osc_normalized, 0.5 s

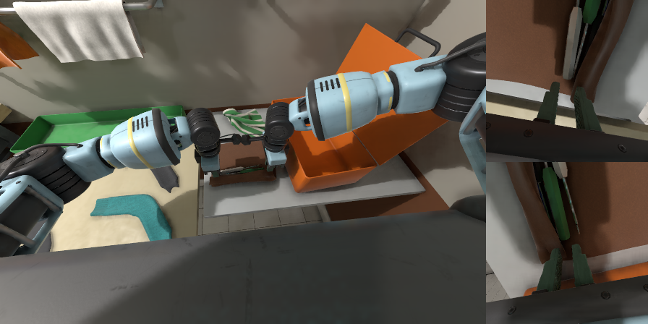R 469 -130 817, 1 -2 -100, 100 4 1, 16. L 469 60 816, 0 0 -100, -100 -3 0, 22. Base. Head -6 57. Camera 179 -7 1307, 54 -5 -84, -10 -99 0

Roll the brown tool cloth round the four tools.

[0.102, 0.003, 0.000, 0.000, 0.000, 0.000, 0.65, 0.095, 0.003, 0.000, 0.000, 0.000, 0.000, 0.59, 0.000, 0.000, 0.000, 0.000, 0.000]
